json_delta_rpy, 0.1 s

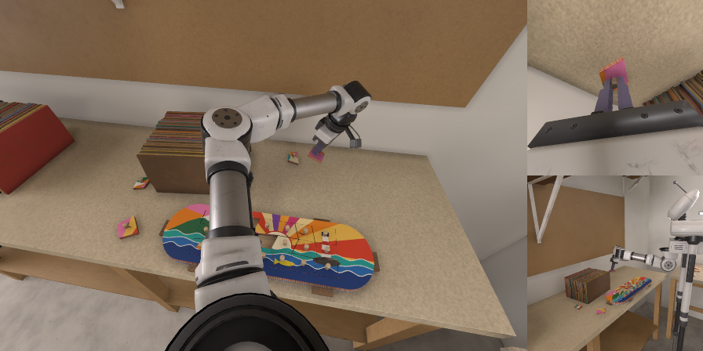R 789 -297 99, 23 18 -96, -61 79 0, 10. Base. Head -10 47. Camera 249 -14 594, 67 -12 -73, -17 -98 0

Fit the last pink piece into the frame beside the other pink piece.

{"arm": {"position": {"x": -11.5, "y": 12.7, "z": 3.2}, "rotation": {"roll": 0.0, "pitch": -0.2, "yaw": 9.9}, "grip": 0.00}}
